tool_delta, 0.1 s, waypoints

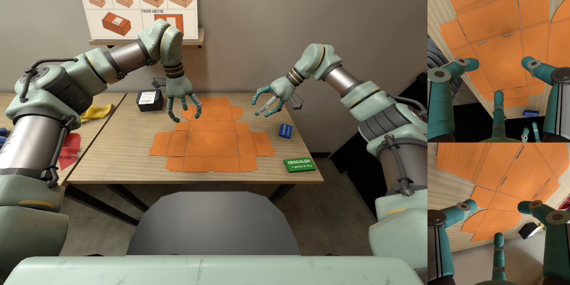R 195 378 496, -56 83 -1, -83 -56 0, 69, tips 0 -46 146, 35 21 146, -35 21 146. L -107 358 441, 9 99 -7, -23 8 97, 71, tips 0 47 147, 36 -21 146, -37 -21 146. Base. Head 0 50. Camera 519, 0 77 64, 100 0 0

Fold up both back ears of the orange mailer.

R468488552489499500504t500501500i504502501m496502501 L523528502515485453499t500498500i503499500m497498500 B501499500 E496499
